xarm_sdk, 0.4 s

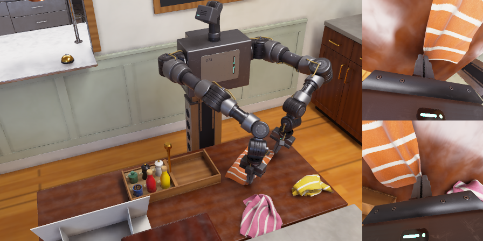R 623 -56 28, -8 -6 -99, 82 56 -10, 2. L 472 169 26, -22 -15 -96, -79 -55 27, 2. Base. Camera 1743 -709 1272, -78 24 -57, 32 95 -4
right.set_servo_cartesian([622.8, -55.7, 28.4, -174.1, 0.2, 124.3])
right.set_gripper_position(16)
left.set_servo_cartesian([471.6, 169.3, 26.0, 164.5, -0.1, -55.3])
left.set_gripper_position(15)
base.move(0.0, 0.0, 0.0)

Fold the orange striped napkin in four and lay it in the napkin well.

right.set_servo_cartesian([630.5, -49.8, 22.2, -174.3, 0.4, 124.4])
right.set_gripper_position(27)
left.set_servo_cartesian([479.6, 174.3, 19.9, 163.8, -0.1, -55.6])
left.set_gripper_position(24)
